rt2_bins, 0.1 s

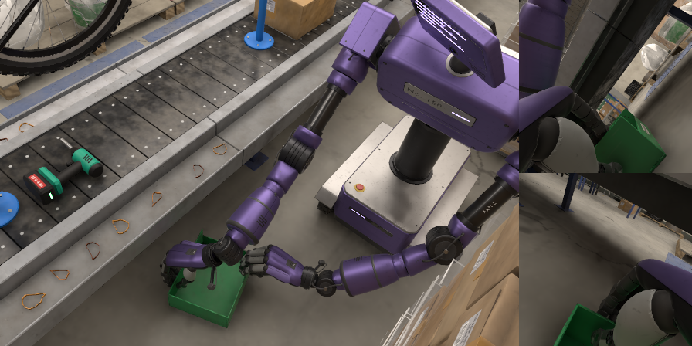R 1073 -473 84, 22 -7 -97, 30 -94 14, 12, tips 27 62 218, 37 100 220, 7 100 219, -22 101 213, -48 101 192. L 813 -289 83, 39 -63 -68, -7 71 -70, 28, tips 27 -50 218, 37 -104 220, 7 -105 220, -22 -108 213, -48 -112 191. Camera 1574 161 1779, -54 -34 -77, -62 77 10

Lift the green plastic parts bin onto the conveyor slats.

0 128 128 128 128 128 128 246 127 125 128 128 127 128 128 127 128 128 127 128 128 128 128 128 128 128 128 128 128 218 128 128 128 128 126 128 128 130 128 128 129 128 128 129 128
